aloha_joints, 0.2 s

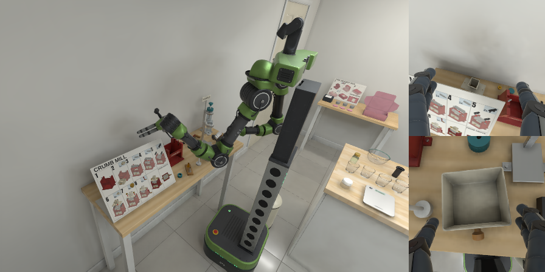R joints -50 -20 114 11 -47 125, 347 41 51, 47 0 -88, 0 -100 0, 126, tips 0 -73 146, 12 72 147, -12 72 147. L joints 48 16 120 72 -109 67, 537 464 372, 82 4 -58, 5 -100 0, 126, tips 0 75 145, 12 -74 147, -12 -74 147. Torso joints 789. Base. Camera -185 1181 981, 40 -75 -53, -84 -53 11
[0.846, 0.283, 2.091, 1.258, -1.908, 1.171, 1.00, 0.000, 0.075, 0.145, 0.012, -0.074, 0.147, -0.012, -0.074, 0.147, -0.866, -0.354, 1.984, 0.200, -0.822, 2.178, 1.00, 0.000, -0.073, 0.146, 0.012, 0.072, 0.147, -0.012, 0.072, 0.147, 0.789, 0.000, 0.000, 0.000]

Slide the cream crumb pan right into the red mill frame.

[0.846, 0.283, 2.091, 1.259, -1.908, 1.171, 1.00, 0.000, 0.075, 0.145, 0.012, -0.074, 0.147, -0.012, -0.074, 0.147, -0.854, -0.346, 1.953, 0.216, -0.800, 2.154, 1.00, 0.000, -0.073, 0.146, 0.012, 0.072, 0.147, -0.012, 0.072, 0.147, 0.789, 0.000, 0.000, 0.000]
